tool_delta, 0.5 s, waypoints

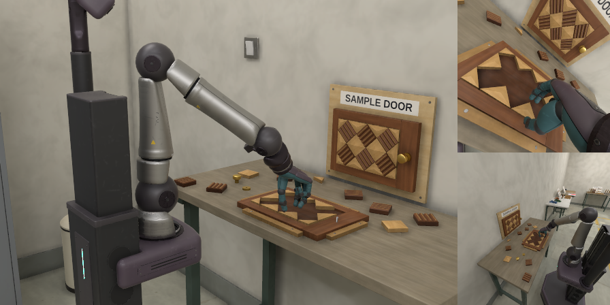R 178 526 1396, 0 100 0, 78 0 63, 39, tips 15 20 124, 24 74 126, 6 74 125, -10 41 65, -21 39 59. Base. Camera 1377, 0 26 97, 100 0 0

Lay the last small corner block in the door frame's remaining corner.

R602670477496500523495t500502500i500497500m500497500r500499501l500500500
